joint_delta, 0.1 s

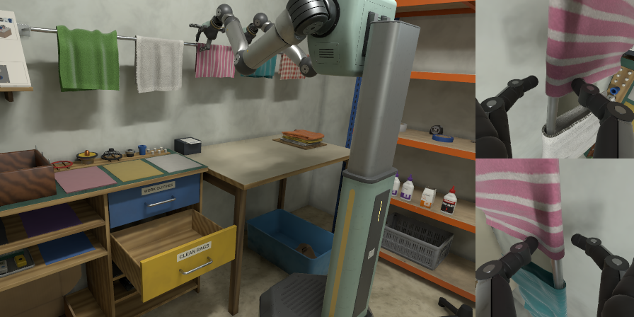R joints 57 2 -14 78 -14 -80 28, 844 -142 1363, 81 0 -58, 58 -1 81, 41, tips 0 -30 145, 23 102 129, 0 29 147, -23 103 129. L joints 58 -5 -20 76 23 -80 -3, 839 105 1366, 81 1 -58, -58 0 -81, 41, tips 0 30 145, 23 -103 129, 0 -29 146, -23 -102 129. Torso joints 933. Base. Camera -597 1118 1286, 70 -65 -29, -67 -74 6

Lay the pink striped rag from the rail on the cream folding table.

R501501498493501507500501t500499500i500500500m500500500r500500500 L499499504495497506499501t500500500i500500500m500500500r500500500 B500500500
